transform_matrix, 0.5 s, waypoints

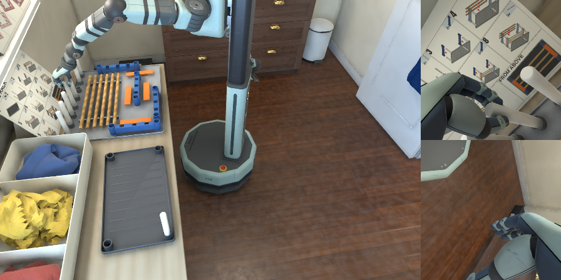R -97 -347 558, -15 -52 -84, 96 12 -25, 81, tips 13 -10 103, 18 89 104, 3 90 105, -11 90 102. L 625 436 966, -1 0 -100, -91 -41 1, 13, tips 13 -25 104, 20 -50 106, 5 -51 105, -9 -34 51. Base. Camera -311 1388 1854, 17 -65 -74, -97 -25 0
right matrix: -0.235 0.960 -0.151 -0.097 0.844 0.124 -0.522 -0.347 -0.482 -0.250 -0.840 0.558; gripper: 0.081; thumb: 0.013 -0.010 0.103; index: 0.018 0.089 0.104; middle: 0.003 0.090 0.105; ring: -0.011 0.090 0.102
left matrix: 0.407 -0.913 -0.007 0.625 -0.913 -0.407 0.001 0.436 -0.004 0.006 -1.000 0.966; gripper: 0.013; thumb: 0.013 -0.025 0.104; index: 0.020 -0.050 0.106; middle: 0.005 -0.051 0.105; ring: -0.009 -0.034 0.051
base: 0.000 0.000 0.000

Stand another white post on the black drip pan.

right matrix: -0.236 0.960 -0.153 -0.097 0.847 0.126 -0.517 -0.347 -0.477 -0.252 -0.842 0.558
left matrix: 0.409 -0.913 -0.003 0.598 -0.913 -0.409 0.002 0.449 -0.003 0.002 -1.000 1.028; gripper: 0.000; thumb: 0.013 -0.034 0.102; index: 0.019 -0.047 0.104; middle: 0.005 -0.046 0.103; ring: -0.009 -0.035 0.049
